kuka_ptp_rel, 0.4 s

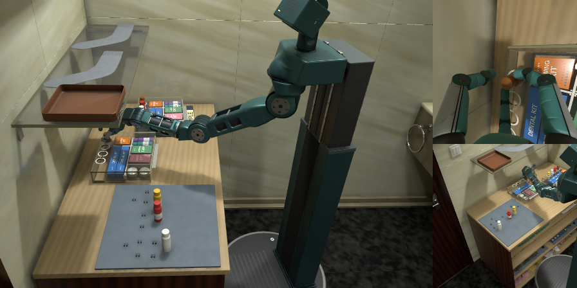R joints 31 52 44 -30 -21 -149, 702 -416 98, 47 -40 -79, -59 53 -62, 37, tips 0 -27 153, 23 13 152, -23 14 152. Torso joints 574. Base. Camera 592 1033 1014, -22 -79 -57, -97 24 4

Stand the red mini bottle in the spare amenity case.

PTP_REL {A1 -2.41, A2 -5.54, A3 19.18, A4 6.72, A5 -13.31, A6 -8.18}
GRIP(39.9)
SET_thumb({thumb_x 0.0, thumb_y -1.7, thumb_z -0.3})
SET_middle({middle_x -1.2, middle_y 0.9, middle_z -0.1})
